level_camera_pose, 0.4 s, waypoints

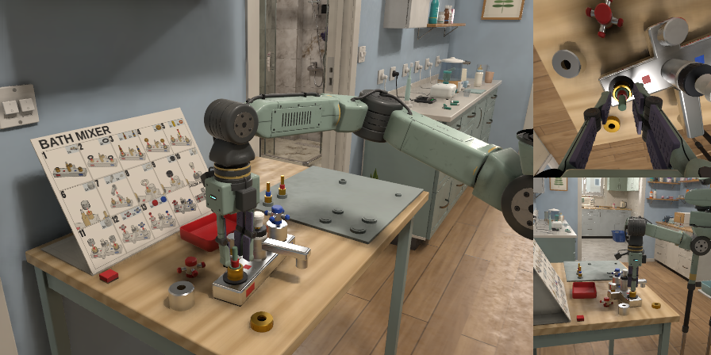R -57 405 719, 0 100 0, 74 0 67, 30. Base. Camera 495, 0 34 94, 100 0 0
R486601430500600500574500567030 B500500500

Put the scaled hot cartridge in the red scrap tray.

R486603430500600500574500567020
